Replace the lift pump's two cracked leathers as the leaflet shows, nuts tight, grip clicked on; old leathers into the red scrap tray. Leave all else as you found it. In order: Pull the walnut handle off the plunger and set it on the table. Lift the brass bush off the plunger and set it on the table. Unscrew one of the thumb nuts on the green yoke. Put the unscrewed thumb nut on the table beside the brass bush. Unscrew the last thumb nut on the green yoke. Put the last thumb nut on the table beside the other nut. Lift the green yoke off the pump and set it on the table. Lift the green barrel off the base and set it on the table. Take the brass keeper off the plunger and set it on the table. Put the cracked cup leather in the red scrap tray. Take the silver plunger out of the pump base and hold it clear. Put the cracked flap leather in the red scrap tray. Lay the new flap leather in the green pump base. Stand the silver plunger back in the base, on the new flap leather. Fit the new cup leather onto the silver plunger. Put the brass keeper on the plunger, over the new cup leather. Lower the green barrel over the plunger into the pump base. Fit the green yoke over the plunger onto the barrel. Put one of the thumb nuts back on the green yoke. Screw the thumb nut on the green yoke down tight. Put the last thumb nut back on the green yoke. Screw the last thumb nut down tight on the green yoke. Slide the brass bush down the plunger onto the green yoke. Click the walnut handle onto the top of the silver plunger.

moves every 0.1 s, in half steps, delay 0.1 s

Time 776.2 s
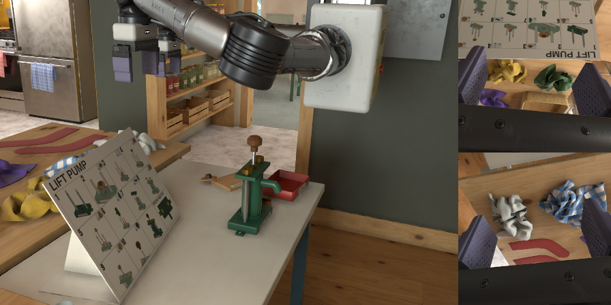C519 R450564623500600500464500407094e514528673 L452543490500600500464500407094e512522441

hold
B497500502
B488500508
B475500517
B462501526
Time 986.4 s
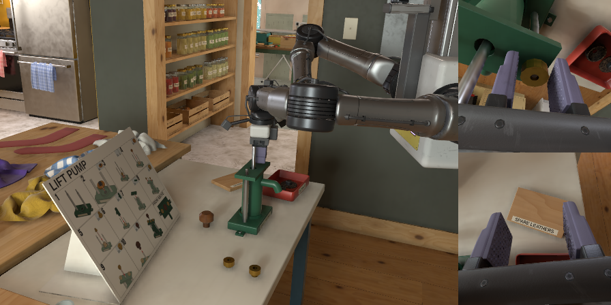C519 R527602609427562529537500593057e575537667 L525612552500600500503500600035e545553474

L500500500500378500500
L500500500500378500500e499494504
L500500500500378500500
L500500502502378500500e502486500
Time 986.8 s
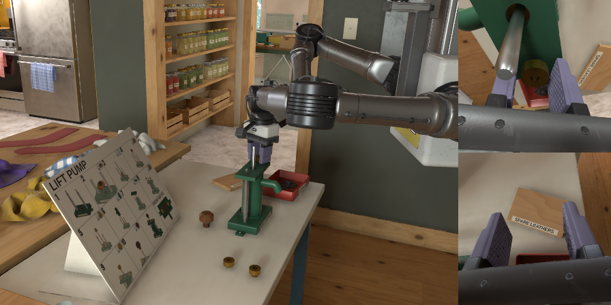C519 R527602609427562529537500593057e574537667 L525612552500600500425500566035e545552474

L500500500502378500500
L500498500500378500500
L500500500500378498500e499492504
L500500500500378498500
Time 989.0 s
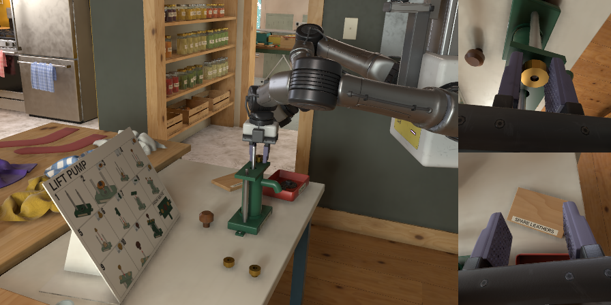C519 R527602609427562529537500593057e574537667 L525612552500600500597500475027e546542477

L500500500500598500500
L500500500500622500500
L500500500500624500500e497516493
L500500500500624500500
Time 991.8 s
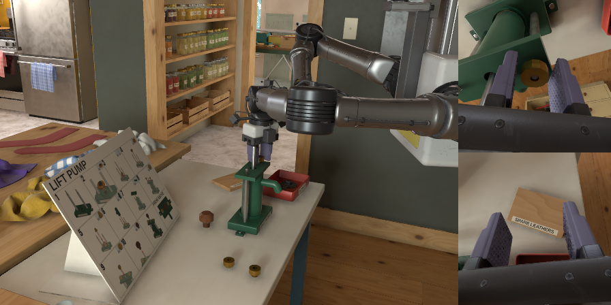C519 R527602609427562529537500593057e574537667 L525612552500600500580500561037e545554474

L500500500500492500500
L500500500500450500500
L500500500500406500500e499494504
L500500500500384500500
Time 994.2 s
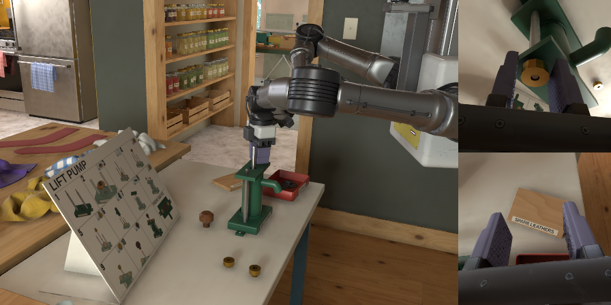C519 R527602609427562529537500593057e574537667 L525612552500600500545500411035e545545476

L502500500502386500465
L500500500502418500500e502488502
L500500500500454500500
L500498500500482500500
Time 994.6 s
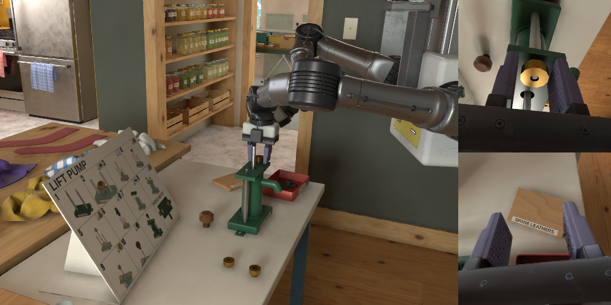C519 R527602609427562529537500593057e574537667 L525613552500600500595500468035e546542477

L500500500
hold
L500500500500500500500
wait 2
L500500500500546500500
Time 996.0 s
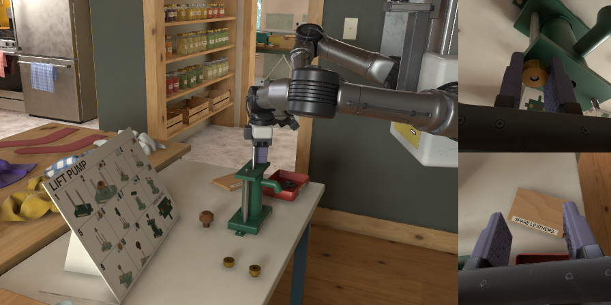C519 R527602609427562529537500593057e574537667 L525612552500600500496500400025e545547475

L498500500500616502500e500504498
L498500500500614502500
L498500500500614502500
L500500502500616502500e498510502
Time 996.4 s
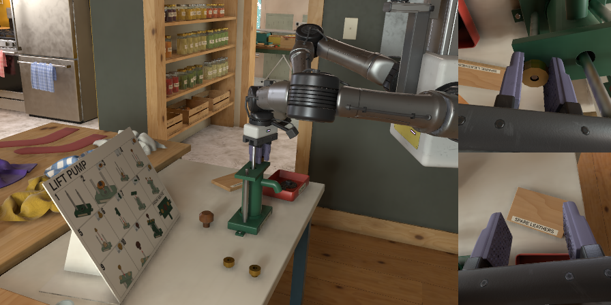C519 R527602609427562529537500593057e574537667 L525613552501600500424501435025e545548475

L500500502500616502500
L500500502500616502500
L500500502500614502500e500504500
L500500502500614502500
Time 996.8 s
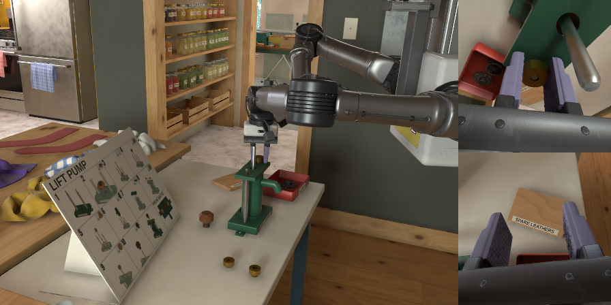C519 R527602609427562529537500593057e574537667 L525613552501600500401501513025e545551474

L500500502500610502500
L500500500500588502500e500502498
L500500500500562502500
L500500500500548502500
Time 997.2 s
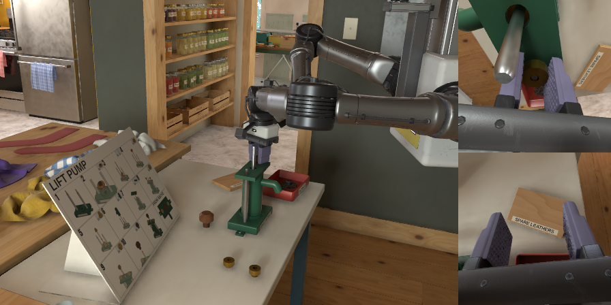C519 R527602609427562529537500593057e574537667 L525613552501600500437501577025e545552474

L500500500500546500500
L500500500500546500500
L500500500500544500500
L500500500500544500500e500498502
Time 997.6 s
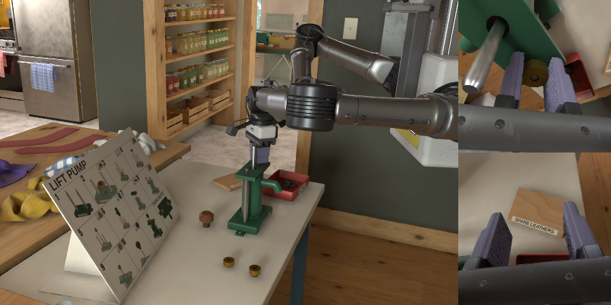C519 R527602609427562529537500593057e574537667 L525613552500600500466500594025e545553474

L500500500500546500500
L500500500500546500500
L500500500500544500500
L500500500500498500500
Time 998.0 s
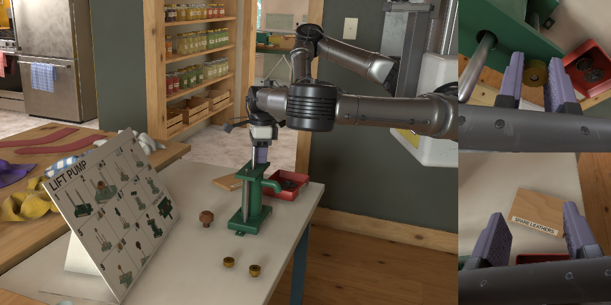C519 R527602609427562529537500593057e574537667 L525613552500600500497500600025e545553474

hold
hold
hold
hold
L500500500500496500514
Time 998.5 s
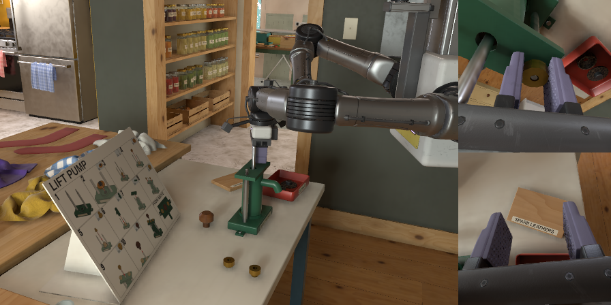C519 R527602609427562529537500593057e574537667 L525613552500600500497500600025e545553474

hold
hold
hold
hold
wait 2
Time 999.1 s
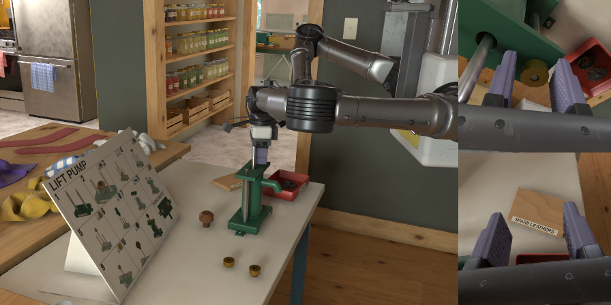C519 R527602609427562529537500593057e574537667 L525613552500600500496500600039e545553474

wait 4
L502500500
hold
hold
L500478500
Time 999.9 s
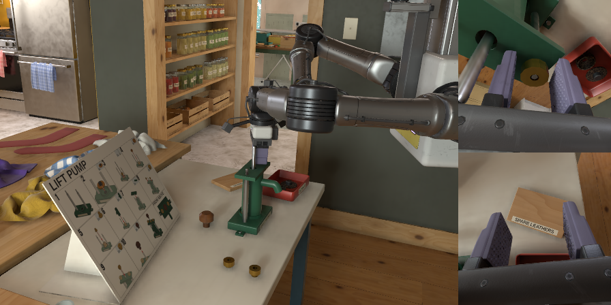C519 R527602609427562529537500593057e574537667 L525613552500600500496500600039e545553474

L502458498
L509456496
L520470490500494500500e505478485
L544488472500476500500e511478465
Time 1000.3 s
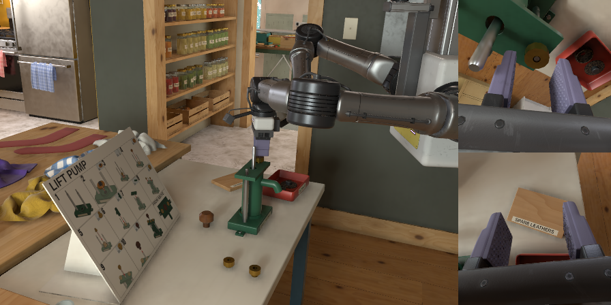C519 R527602609427562529537500593057e574537667 L527606552500600500495500600039e545550473

L563506449500458500500
L557526423500438498500
L540536408500424498500
L513544401500416498500
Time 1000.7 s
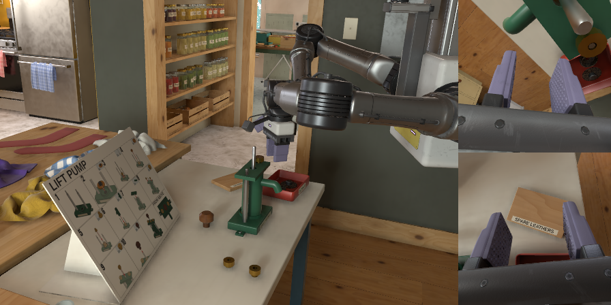C519 R527602609427562529537500593057e574537667 L537608540500600500461500592039e548548462

L492546401500414500500e536522415
L474550403500416500500e537522426
L461550405500416500500e537520434
L450548409500416500500
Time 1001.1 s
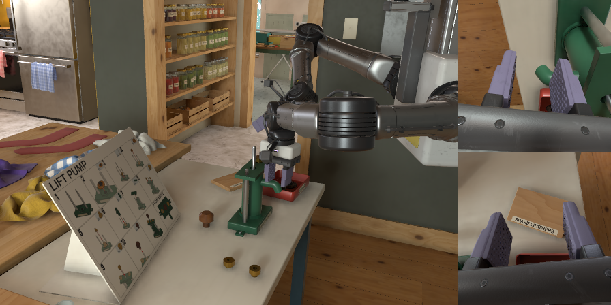C519 R527602609427562529537500593057e574536667 L535618519500600500415500553039e556553444

L445548412500416500500
L440548417500416500500
L438550419500416500500
L433552422500416500500e514522482
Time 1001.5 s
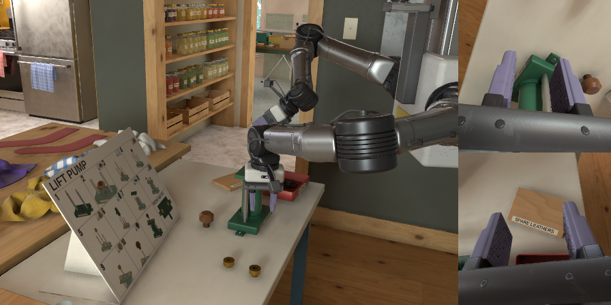C519 R527602609427562529537500593057e574537667 L523628501500600500400500494039e562559434

L432554428500418500500
L433558434498424500500
L438560441498434502500
L455556459500456502500
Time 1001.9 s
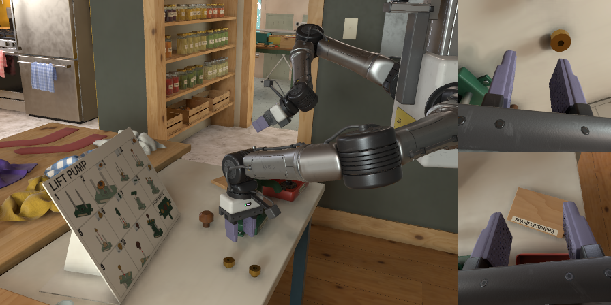C519 R527602609427562529537500593057e574537667 L509640486501600500420501441039e564564432

L474546479500478502500
L489528494
hold
hold
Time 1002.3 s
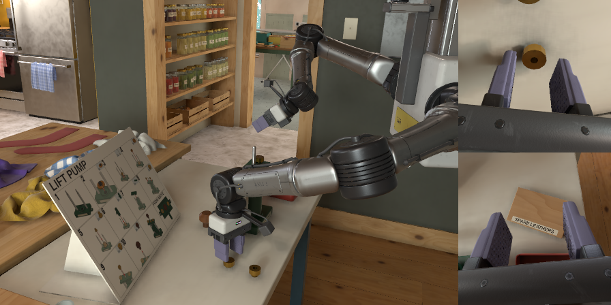C519 R527602609427562529537500593057e574537667 L504648482500600500430500429039e562570434

hold
L500516500
L502532500
L502534500
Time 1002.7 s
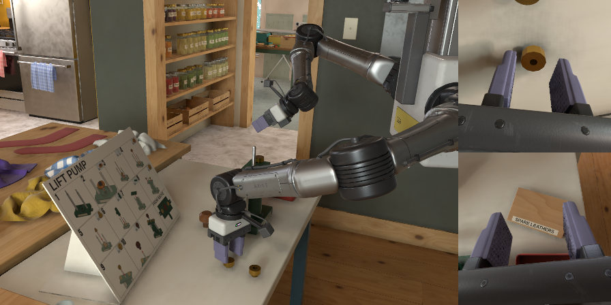C519 R527602609427562529537500593057e574537667 L504650482500600500429500429039e562571434

L502524500e497504506
L500512500
hold
hold
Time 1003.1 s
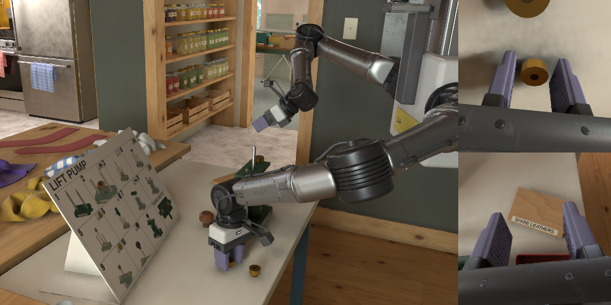C519 R527602609427562529537500593057e574537667 L504654482500600500429500429039e562572435

L500500500500500500461
hold
hold
hold
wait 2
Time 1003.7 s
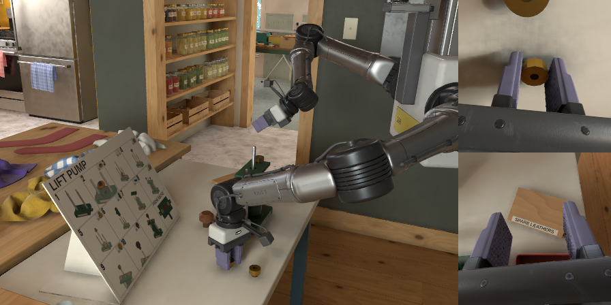C519 R527602609427562529537500593057e574537667 L504654482500600500429500429027e562573435

hold
hold
L500480500
L502458502500494500500
L501438506500476500500
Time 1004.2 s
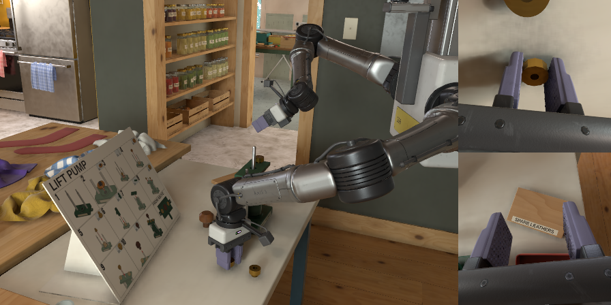C519 R527602609427562529537500593057e574537667 L504653482500600500429500429027e562572435

L504428511500454498500
L508424524502434500500
L509426536500420500500e495462503
L513432547500412500500e490460510
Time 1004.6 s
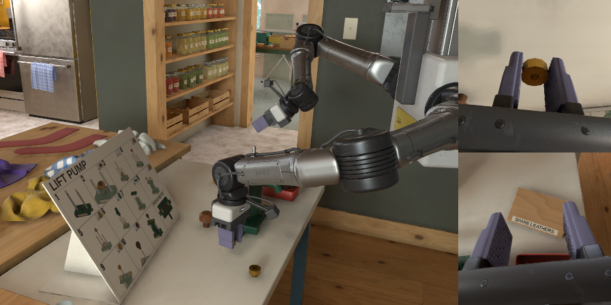C519 R527602609427562529537500593057e574537667 L505639485500600500454500411027e563566433

L512436555500412500500
L515440560502412500500
L515440562502410500500
L515444562500410498500e483470527
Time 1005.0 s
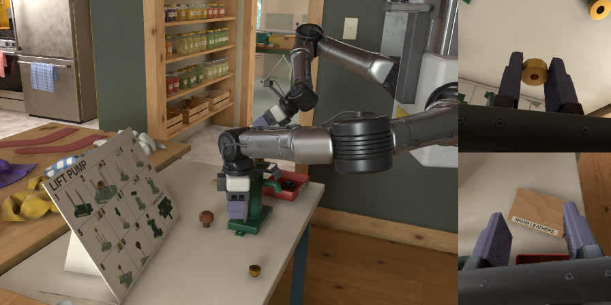C519 R527602609427562529537500593057e574537667 L508625496499600500515500401027e561559436

L514446564500410498500e479464535
L514448566502410500500
L514450568502410500500
L514452566500412500500
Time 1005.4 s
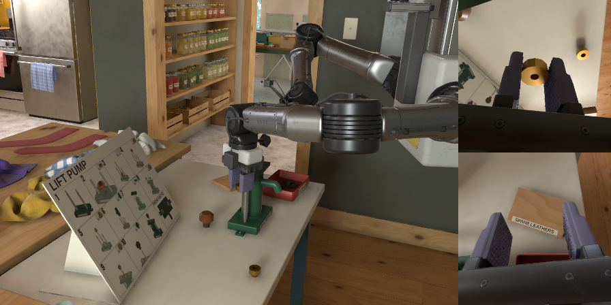C519 R527602609427562529537500593057e574537667 L511613509500600500572500431027e557552442

L514454566500416500500e482466543
L512458563500432500500
L512470557500452500500
L509488540502474500500
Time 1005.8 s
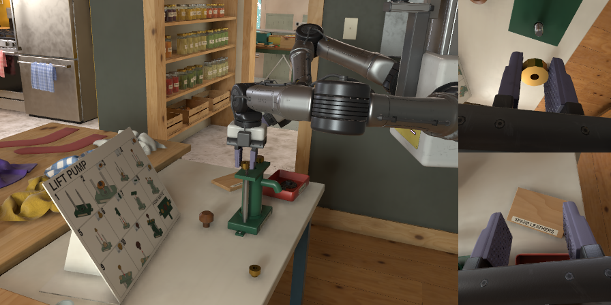C519 R527602609427562529537500593057e574537667 L514604523500600500598500481027e553546451

L504504521502490500500
L501508506
hold
L500500500500500500500
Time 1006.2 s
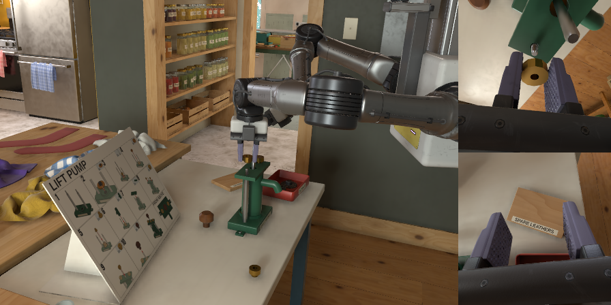C519 R527602609427562529537500593057e574537667 L515603528500600500600500493027e551546455

hold
L500502500
L500516500
L500530500
L502532502
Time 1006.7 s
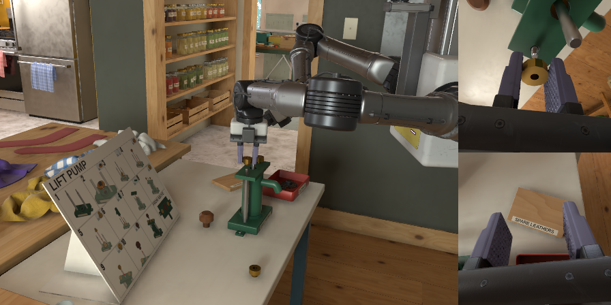C519 R527602609427562529537500593057e574537667 L515605528500600500600500493027e551546455

L502524502
L500518500
L500514500
hold
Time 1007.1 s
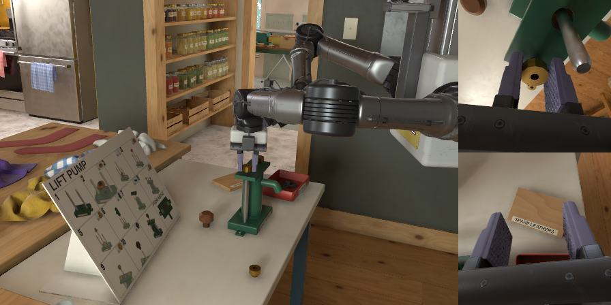C519 R527602609427562529537500593057e574537667 L516610528500600500600500493027e550550456

L500502500
hold
hold
L500502500500550500500
L500502500500600500500e500504498
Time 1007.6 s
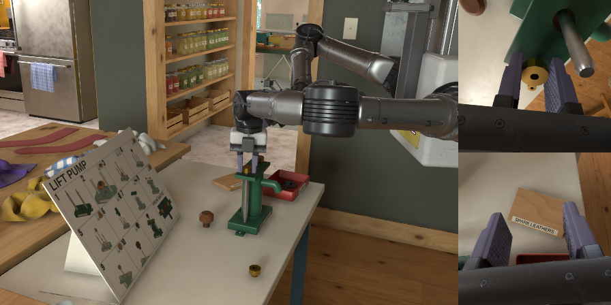C519 R527602609427562529537500593057e574537667 L515611528500600500600500493027e550550456

L500502500500622500500
L500502500498624500500
L500502500500624500500e500504498
L500502500500624500500
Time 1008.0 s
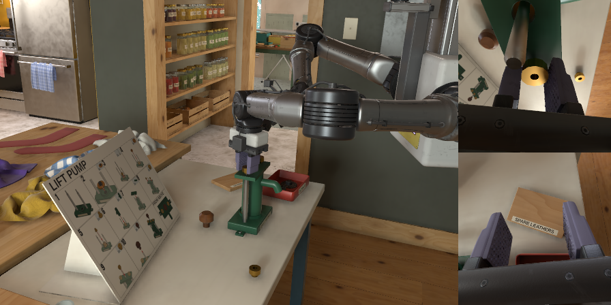C519 R527602609427562529537500593057e574537667 L516611528500600500566500425027e550552455

L500502500498624502500
L500502500500624500500e500506498
L500502500500624500500
L500502500498624500500
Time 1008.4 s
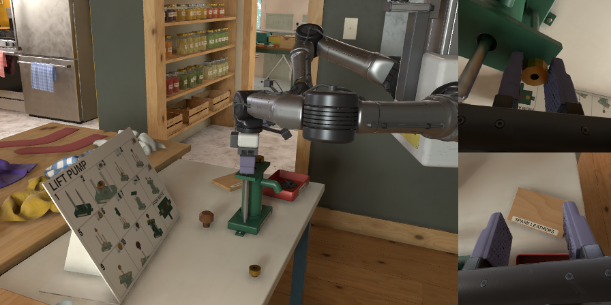C519 R527602609427562529537500593057e574537667 L516611528500600500482500402027e550552455

L500502500498624500500e500502500
L500502502500624500500
L500502502500624500500
L500502502500624502500e500504498
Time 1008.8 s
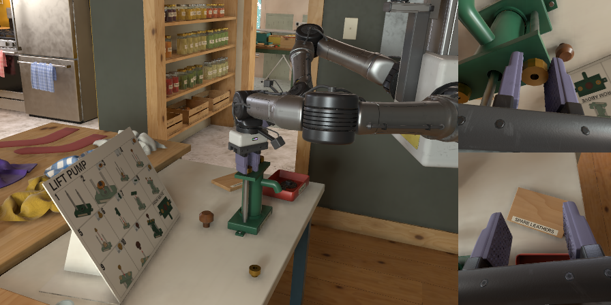C519 R527602609427562529537500593057e574537667 L515611528500600500412500453027e550553455

L500502502500624502500
L500502502500624500500
L500502502500624500500e500504500
L500502500500624502500
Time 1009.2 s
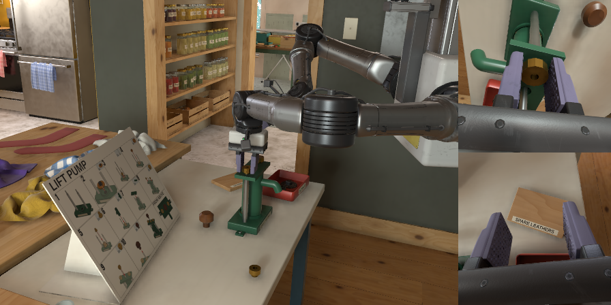C519 R527602609427562529537500593057e574537667 L515611528500600500408500539027e550555455

L500502500500624502500
L500502500500624500500e500500500
L500502500500624500500
L502502500500624500500
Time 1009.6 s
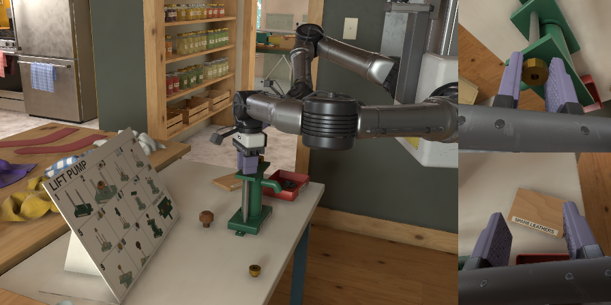C519 R527602609427562529537500593057e574537667 L515611528500600500473500596027e550555455

L502502500500624500500
L500502500500616500510e500502500
L500502500500574500508
L500502500500530502500
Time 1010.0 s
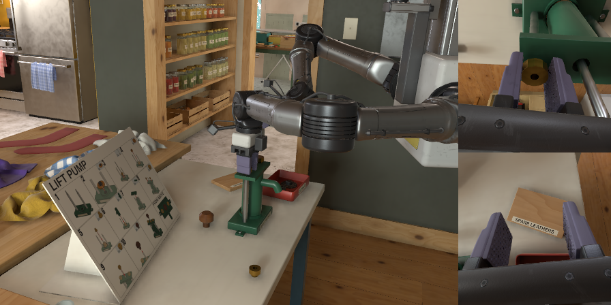C519 R527602609427562529537500593057e574537667 L515611528500600500557500582027e550556455

hold
L500498500500492500500
L500498500500450500500
L500498500500406500500
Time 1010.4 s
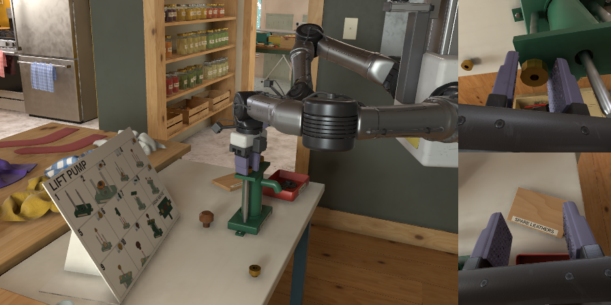C519 R527602609427562529537500593057e574537667 L515611528500600500566500575035e550556455

L500500500500382500500e500494502
L500500500500378500500
L500500500502378500500
L500502500502378500500e500498500
